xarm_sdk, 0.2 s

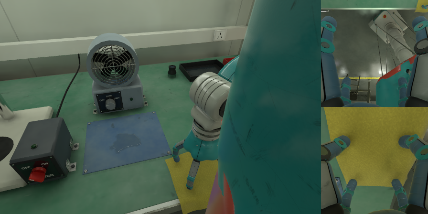R 163 -338 21, 1 2 -100, -5 100 2, 92, tips 0 -53 123, 53 0 123, 0 53 123, -54 0 123. L 353 -34 532, 0 0 -100, 0 -100 0, 126, tips 0 73 123, 73 0 123, 0 -73 123, -73 0 123. Camera 119 -75 407, 39 -68 -62, -87 -50 0
right.set_servo_cartesian([162.6, -337.7, 20.8, 178.8, 0.4, -177.3])
right.set_gripper_position(621)
right.move_thumb(0.0, -52.9, 122.7)
right.move_index(52.9, 0.0, 123.3)
right.move_middle(0.0, 52.6, 123.1)
right.move_ring(-53.7, 0.0, 123.3)
left.set_servo_cartesian([352.7, -33.7, 531.5, -180.0, 0.1, 0.0])
left.set_gripper_position(850)
left.move_thumb(0.0, 72.7, 123.1)
left.move_index(72.8, 0.0, 123.1)
left.move_middle(0.0, -72.8, 123.1)
left.move_ring(-72.8, 0.0, 123.1)

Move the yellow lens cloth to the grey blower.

right.set_servo_cartesian([165.3, -337.6, 34.7, 178.9, 0.4, -177.3])
right.set_gripper_position(542)
right.move_thumb(0.0, -49.9, 122.7)
right.move_index(49.9, 0.0, 123.3)
right.move_middle(0.0, 49.6, 123.1)
right.move_ring(-50.7, 0.0, 123.3)
left.set_servo_cartesian([352.8, -33.7, 531.5, -180.0, 0.0, 0.0])
